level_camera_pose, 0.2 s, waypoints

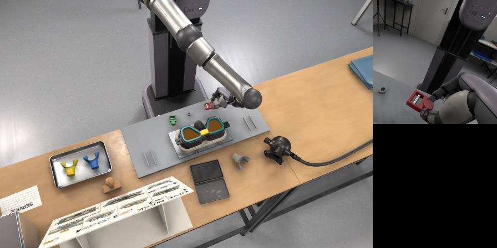R 163 1107 717, -44 89 -11, -22 1 97, 5, tips 13 26 104, 13 50 105, 5 38 52, -9 36 47. Base. Camera 1163, 5 87 49, 100 -5 0
R541777429456589489478501597005t500500500i500500500m500500500r500500500 B500500500

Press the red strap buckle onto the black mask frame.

R542770428465584458424500565000t501512497i501490496
